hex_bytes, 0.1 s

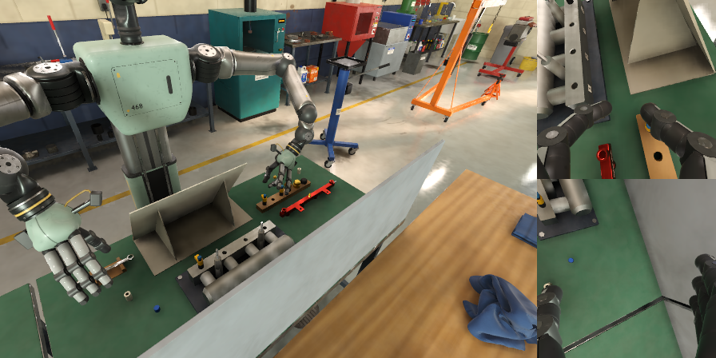R -313 481 317, 48 87 -15, 38 -36 -85, 126, tips 0 -75 145, 23 74 147, 0 74 147, -23 74 147. L 35 670 841, -57 68 -46, -43 22 87, 28, tips 0 23 145, 23 -102 129, 0 -22 147, -23 -102 129. Base. Camera 833, 3 61 79, 100 -5 0

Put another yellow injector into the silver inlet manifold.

80080080080080080000080080080080080080080080080080080080077C85984C7F38436FBC79800800800800800800800800800800800800800800800
